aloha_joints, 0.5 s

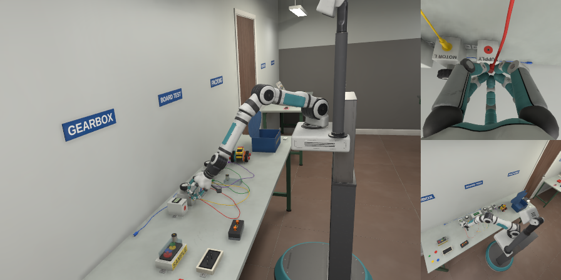R joints -45 64 79 96 -23 -102, 651 452 123, 64 8 -76, 53 67 52, 13, tips 0 -17 146, 17 -1 145, 8 11 143, -7 10 144, -11 -4 144. Torso joints 833. Base. Camera -27 1761 843, 37 -89 -28, -93 -36 -8
[-0.785, 1.119, 1.386, 1.667, -0.406, -1.776, 0.08, 0.000, -0.017, 0.146, 0.017, -0.001, 0.145, 0.008, 0.011, 0.143, -0.007, 0.010, 0.144, -0.011, -0.004, 0.144, 0.833, 0.000, 0.000, 0.000]

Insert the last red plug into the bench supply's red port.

[-0.763, 1.261, 1.255, 1.721, -0.365, -1.847, 0.06, 0.000, -0.014, 0.144, 0.012, -0.004, 0.143, 0.008, 0.011, 0.143, -0.007, 0.009, 0.144, -0.011, -0.003, 0.143, 0.833, 0.000, 0.000, 0.000]
